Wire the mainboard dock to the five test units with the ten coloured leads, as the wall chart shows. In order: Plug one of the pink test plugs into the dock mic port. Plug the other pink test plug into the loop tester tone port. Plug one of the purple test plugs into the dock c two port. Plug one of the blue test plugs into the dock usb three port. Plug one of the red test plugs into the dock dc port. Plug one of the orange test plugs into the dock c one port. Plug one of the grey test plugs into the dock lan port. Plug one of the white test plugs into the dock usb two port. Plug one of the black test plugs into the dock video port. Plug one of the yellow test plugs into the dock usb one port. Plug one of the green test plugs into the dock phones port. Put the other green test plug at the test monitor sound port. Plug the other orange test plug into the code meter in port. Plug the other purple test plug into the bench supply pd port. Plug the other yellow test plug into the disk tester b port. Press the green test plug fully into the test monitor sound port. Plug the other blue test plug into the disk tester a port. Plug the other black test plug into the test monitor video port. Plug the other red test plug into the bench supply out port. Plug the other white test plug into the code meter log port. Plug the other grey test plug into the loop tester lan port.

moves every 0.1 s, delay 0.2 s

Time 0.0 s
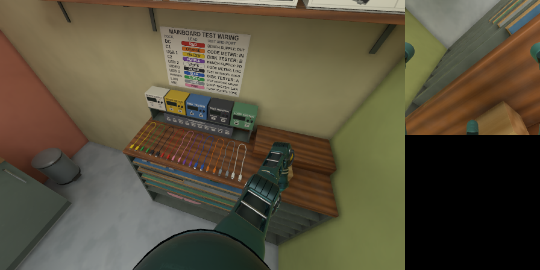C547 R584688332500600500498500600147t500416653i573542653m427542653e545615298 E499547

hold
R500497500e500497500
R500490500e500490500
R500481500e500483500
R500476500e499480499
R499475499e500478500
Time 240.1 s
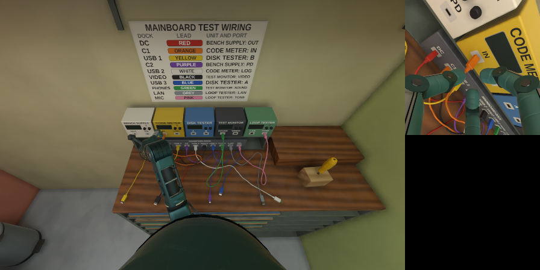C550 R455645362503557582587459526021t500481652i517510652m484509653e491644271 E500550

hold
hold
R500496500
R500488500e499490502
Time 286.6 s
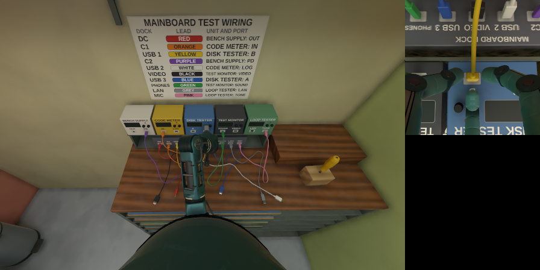C550 R507648373498555583413458526027t500479652i519511653m481511652e500644274 E500550

hold
Rt500504500m504498500
Rt500504500i495497500m504497500
Rt500499500i499500499m504498500
Rt500502498i495497497m503498498
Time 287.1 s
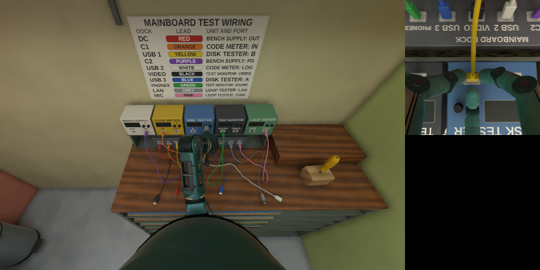C550 R507648373498555583413458526020t500482652i516509653m484509652e500644274 E500550

R500500500t500506497i491495495m507496496
Rt500510495i487493493m510494493
Rm508495495
Rt500509496
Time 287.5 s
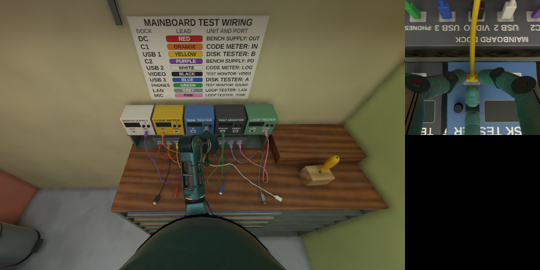C550 R507648373498555583413458526014t500483652i514508652m489506651e500644274 E500550

hold
hold
R500498502497499500500t500511495i486492492m502499499
R501497505494498500500t500518491i478487485m510494493
R501497507495498500500t500520489i475485482m512493490
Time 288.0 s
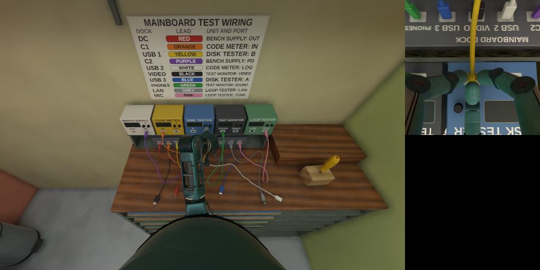C550 R507648373498555583413458526007t500484651i513508652m497502646e500644274 E500550

R500499509m512493491
R500501511i475485483
R500501512i475485483m510494493
R500501512
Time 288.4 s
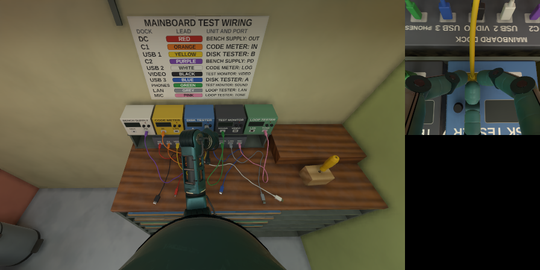C550 R507647374496560580412460527004t500484651i513507651m499501645e500642279 E500550

hold
hold
Rt500520489i475485483m507495495
hold
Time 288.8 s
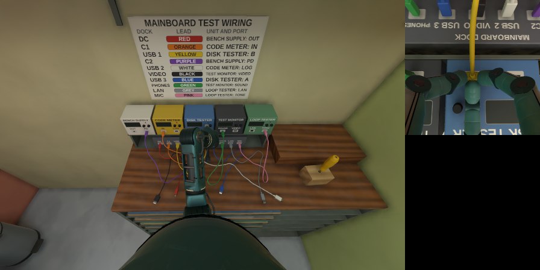C550 R507647376496560580412460527003t500484651i513507651m500500644e500641281 E500550

R500502504t500517491i479486486m505497497
R500502499t500515493i481487488m502498499
R500502496t500514493i483488489m501499500
R500502496t500512495i485489491m500500501
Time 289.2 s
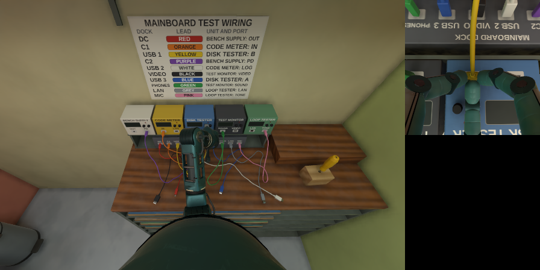C550 R507647376496560580412460526003t500484651i513507651m500500644e500641281 E500550

Ri486489491m499500500
Rt500512494i485489491
R500500498i486489491m499500500
Ri486489491m501499499
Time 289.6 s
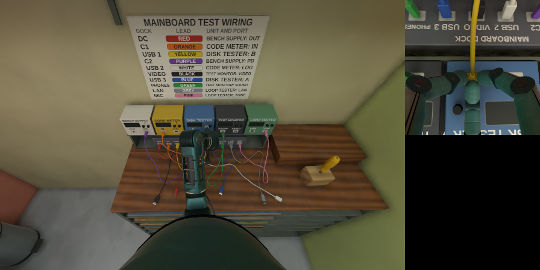C550 R507647374496560580412459526004t500484652i513508652m499501645e500642278 E500550

Rt500511494i487489492m501500500
R500500498t500507497i492493496
R500500501t500501499i499499499
R500500502t500499500i501500500m499501500
R500500500t500499500i501501500m498501500
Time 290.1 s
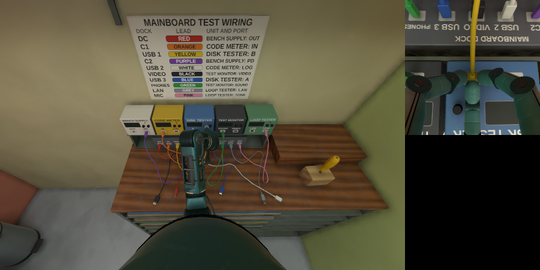C550 R507647374496560580412459526005t500484652i513508652m499500645e500642278 E500550

R500500498t500498500i501501500m497502501
R500500496t500498500i502501500m497502501
R500500493t500497499i502501499m497502500
R500500489t500498500m498501500
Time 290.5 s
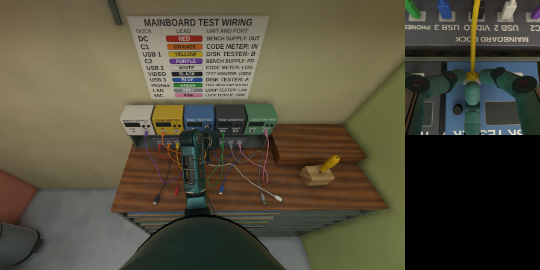C550 R507647374496560580412459526010t500481652i515509653m497502645e500642278 E500550

R500500489t500499500i502501500m492504503
R500500493m490506506
Rm489506506
R500500500m492505504
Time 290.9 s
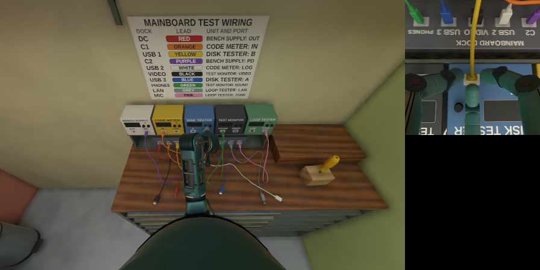C550 R507647371496560580412459526016t500479652i517510652m492504647e500643276 E500550

Rm495503502
R500497498i499500500m499501501
R500490492t500506498i492495496m508496497
R504485486501500500500t500500501i499500500m499500500
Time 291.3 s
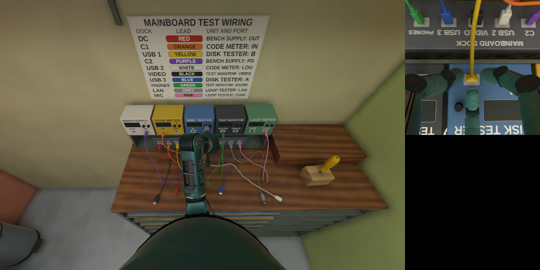C550 R507647370496560580412459526024t500479652i518510652m483510652e500643275 E500550

R514485480504500500500t500508497i490494495m509495495
R527489480507501500500t500498501i503502502m497502502
R541494489508502499500t500499501
R545500503505502499500
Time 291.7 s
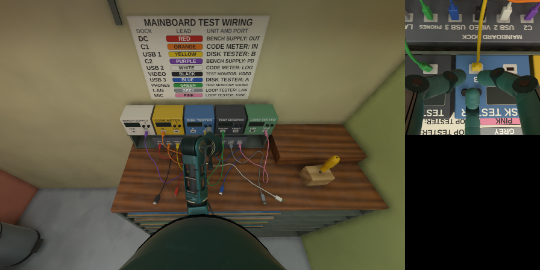C550 R509642365496558581412459525016t500482652i514508651m486508650e501644273 E500550

R536506521501502500500
R522511528497501500500
R510518520495500500500
R503518508495500500500
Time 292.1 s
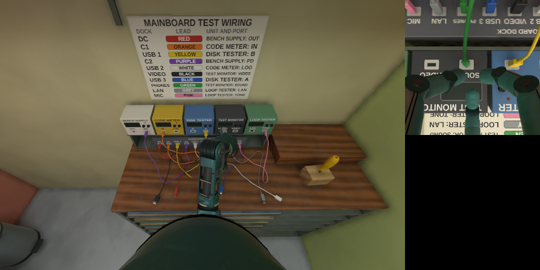C550 R526642368498553585413457525021t500481653i516509652m484509652e506645270 E500550

R500511501497500500500
hold
R500500499
hold
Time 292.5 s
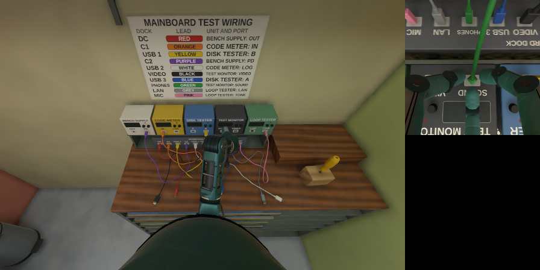C550 R528648371498557582413459527021t500481653i516509652m484509652e507644274 E500550

Rt500505500i497498500m503498500
Ri496498500m504498500
R500500500500501500500t500505500
Rt500504500i496498500m504498500
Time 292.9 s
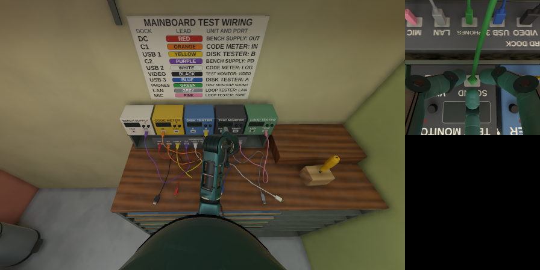C550 R528648371498558582413459527018t500483653i515509652m485509652e507644274 E500550

Rt500502499i498499499m502499499
Rt500508496i490494495m510494495
Rt500506497i494496496m507496496
Ri495497497
hold
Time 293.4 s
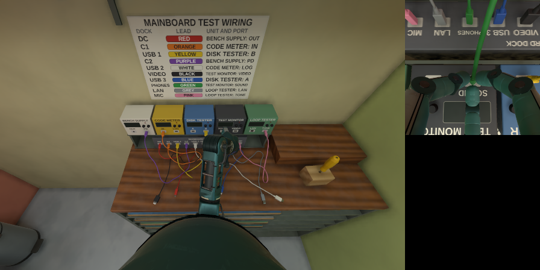C550 R528648371499558582413459528008t500488652i511506651m489506652e507644274 E500550

hold
R500501502
R500500504
R500500506
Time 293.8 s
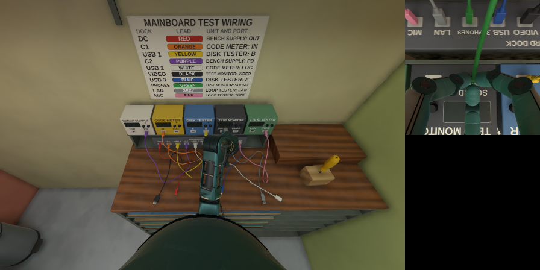C550 R528648371499557582413459528006t500489651i510506651m490506651e507644274 E500550

R500501508i495497498
R500501510
R500501512
R500501514t500503499
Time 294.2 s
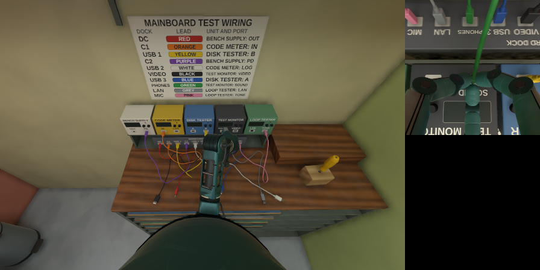C550 R528648372499558582413459528005t500490651i511506651m491505650e507643276 E500550

R500501516
Rm503498499
hold
hold
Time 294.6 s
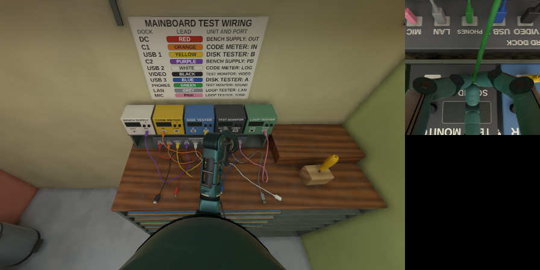C550 R528648374499558581413459528005t500490651i511506651m492505650e508643278 E500550

R500502510t500501499i495497499m502499499
R500502505t500497500i499500500m498501501
R501502502t500492501i504502501m493504502
R501501499t500491502i506503502m492505502
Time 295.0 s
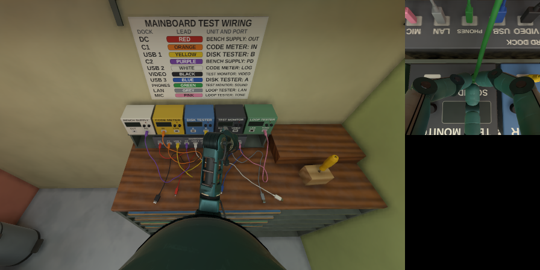C550 R528648374499558581413459528005t500490651i511506651m492505650e508643278 E500550

R500500498t500492502i507504503m493504502
R500500497
Rt500499500i501501500
hold
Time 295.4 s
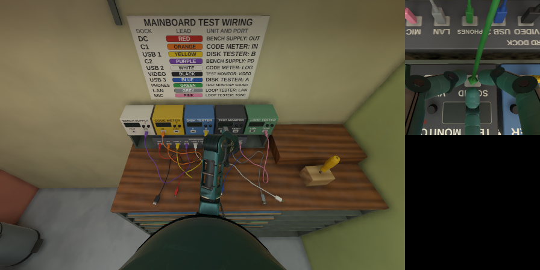C550 R528648371499558582413459528017t500483652i515508652m486508652e507644274 E500550

hold
hold
R500500500500500504500
R501499500500500507500
